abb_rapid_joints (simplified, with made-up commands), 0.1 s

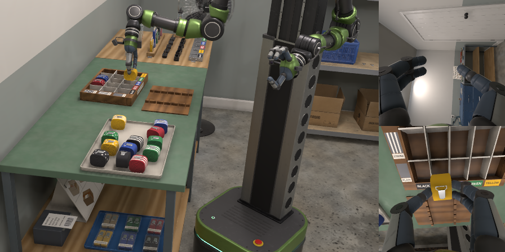R joints 55 4 96 40 -97 97, 372 -512 124, -1 -1 -100, -82 -57 1, 33, tips 0 -26 145, 12 25 146, -12 25 146. L joints 3 -41 136 2 -35 -10, 441 220 349, 98 -6 16, 17 11 -98, 55, tips 0 37 135, 12 -35 135, -12 -36 136. Torso joints 817. Base. Camera 1756 951 845, -70 -56 -44, -65 76 7
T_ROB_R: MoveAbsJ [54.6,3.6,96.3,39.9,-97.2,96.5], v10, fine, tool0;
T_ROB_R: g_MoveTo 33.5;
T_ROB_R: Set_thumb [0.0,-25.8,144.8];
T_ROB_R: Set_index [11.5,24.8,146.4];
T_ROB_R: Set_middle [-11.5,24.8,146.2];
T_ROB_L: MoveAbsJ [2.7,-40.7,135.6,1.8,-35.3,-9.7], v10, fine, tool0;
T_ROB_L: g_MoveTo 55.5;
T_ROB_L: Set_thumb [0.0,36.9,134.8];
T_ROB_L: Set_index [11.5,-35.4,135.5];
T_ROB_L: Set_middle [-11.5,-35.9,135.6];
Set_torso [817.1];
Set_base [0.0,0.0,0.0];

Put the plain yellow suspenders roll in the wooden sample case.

T_ROB_R: MoveAbsJ [67.0,5.9,93.3,39.6,-103.6,87.7], v500, fine, tool0;
T_ROB_R: g_MoveTo 19.0;
T_ROB_R: Set_thumb [0.0,-17.3,142.8];
T_ROB_R: Set_index [11.5,16.9,144.4];
T_ROB_R: Set_middle [-11.5,17.0,144.3];
T_ROB_L: MoveAbsJ [2.6,-40.7,135.6,1.6,-35.3,-9.5], v10, fine, tool0;
T_ROB_L: g_MoveTo 55.2;
T_ROB_L: Set_thumb [0.0,36.9,134.4];
T_ROB_L: Set_index [11.5,-35.7,135.5];
T_ROB_L: Set_middle [-11.5,-36.3,135.6];
